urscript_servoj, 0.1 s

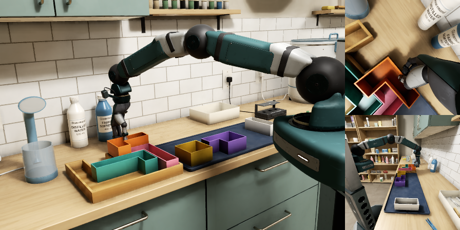R joints 42 67 46 68 13, 544 -409 76, -36 50 -79, 45 -65 -62, 0, tips 19 54 118, 23 64 101, 5 66 108. Torso joints 745. Base. Camera 500 698 441, -11 -96 -25, -99 12 -4
servoj([0.7359, 1.1687, 0.8096, 1.1811, 0.2230])
rq_move(255)
set_thumb([0.019, 0.054, 0.118])
set_index([0.023, 0.064, 0.101])
set_middle([0.005, 0.066, 0.108])
set_torso([0.745])
set_base([0.000, 0.000, 0.0000])

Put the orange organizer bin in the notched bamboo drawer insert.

servoj([0.7363, 1.1961, 0.8020, 1.1605, 0.2227])
set_thumb([0.020, 0.067, 0.109])
set_index([0.023, 0.062, 0.102])
set_middle([0.005, 0.064, 0.108])
set_base([0.000, 0.000, -0.0001])
